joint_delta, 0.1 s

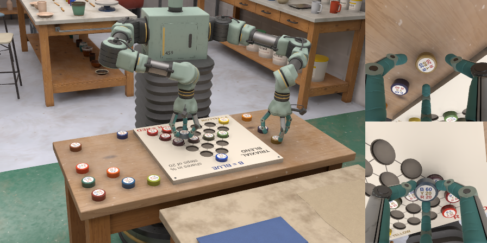R joints 92 23 -103 99 -118 93 7, 486 -73 73, -1 0 -100, -75 -66 1, 40, tips 0 -28 146, 24 14 146, -24 14 146. L joints 81 52 -92 96 -127 98 5, 507 315 40, 0 0 -100, 99 -17 0, 78, tips 0 47 146, 41 -24 146, -41 -23 146. Torso joints 379. Base. Camera 2012 -536 853, -87 26 -42, 27 96 4

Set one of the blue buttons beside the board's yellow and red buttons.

R496394486389530475313485t500515494i482489491m518489491 L500500500500500500500501t500500500i500501500m500500500 B500500500
